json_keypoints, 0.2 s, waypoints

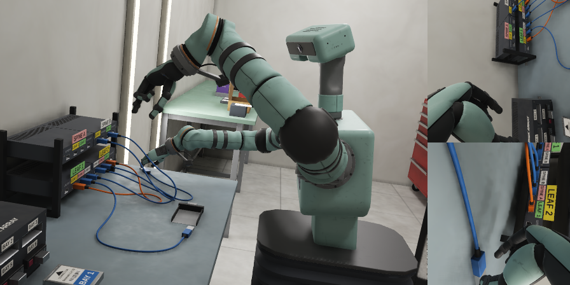R 618 -416 32, 47 -53 -71, 74 67 0, 18, tips 13 18 105, 13 62 105, 5 37 62. L 447 343 385, 28 40 -87, -82 57 0, 26, tips 13 -13 104, 13 -66 106, 5 -37 63. Base. Camera 204 1256 561, 10 -97 -23, -98 -13 11
{"right": {"points": [561.8, -352.5, 116.8, 604.1, -428.7, 32.2, 632.6, -403.1, 32.1], "thumb": [12.7, 18.3, 104.6], "index": [12.6, 61.8, 105.2], "middle": [5.1, 36.6, 62.5]}, "left": {"points": [413.0, 295.0, 489.0, 428.2, 356.6, 384.6, 466.0, 330.3, 384.7], "thumb": [12.7, -12.7, 104.3], "index": [12.9, -66.0, 105.6], "middle": [5.2, -36.7, 62.8]}, "base": [0.0, 0.0, 0.000]}

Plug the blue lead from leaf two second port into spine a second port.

{"right": {"points": [561.9, -353.3, 101.2, 606.6, -427.4, 16.5, 630.6, -405.8, 16.4], "thumb": [12.6, 22.1, 104.6], "index": [12.6, 56.8, 105.2], "middle": [5.1, 36.6, 62.6]}, "left": {"points": [413.1, 295.0, 489.1, 428.4, 356.6, 384.7, 466.1, 330.4, 384.8], "thumb": [12.8, -12.6, 104.3], "index": [12.8, -65.6, 105.5], "middle": [5.2, -36.7, 62.4]}}
